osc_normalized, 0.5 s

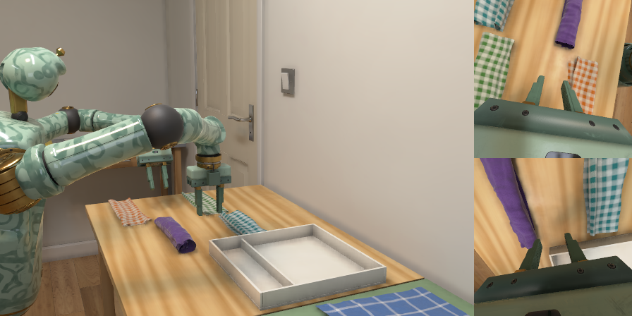R 596 -83 98, -1 0 -100, 100 0 -1, 46. L 541 244 91, 0 -49 -87, -100 0 1, 35. Base. Camera 156 -1305 521, 38 90 -21, 92 -39 -1

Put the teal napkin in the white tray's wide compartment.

[0.000, 0.000, 0.000, 0.000, 0.000, 0.000, 0.17, 0.000, 0.000, 0.000, 0.000, 0.000, 0.000, 0.37, 0.261, -0.014, -0.002]
